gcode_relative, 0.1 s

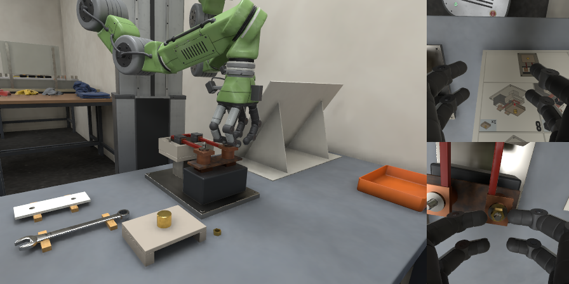R 473 45 122, 0 0 -100, -40 92 0, 20, tips 18 -18 130, 18 18 131, -18 17 131, -18 -17 131. L 250 191 168, 0 -1 -100, -20 98 -1, 72, tips 18 44 146, 18 -44 147, -18 -44 147, -18 44 147. Base. Camera 948 -262 271, -86 45 -25, 46 89 5

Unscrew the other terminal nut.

T1 G91 G1 X0.2 Y-3.8 Z0.1 A0.0 B0.0 C-11.9 S19.7
T2 G91 G1 X0.0 Y0.0 Z0.0 A0.0 B0.0 C0.0 S72.5
